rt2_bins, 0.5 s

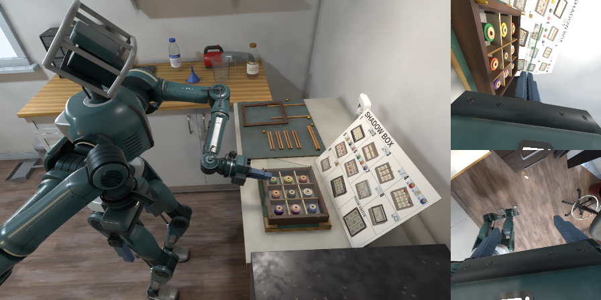R 300 -379 309, 0 1 -100, 0 -100 -1, 110. L 574 -22 140, 97 4 -22, 22 -7 97, 1. Base. Camera 570 -660 834, -16 73 -67, 98 17 -5

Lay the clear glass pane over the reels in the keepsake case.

0 128 128 128 128 128 128 0 115 133 127 113 133 160 254 128 128 128
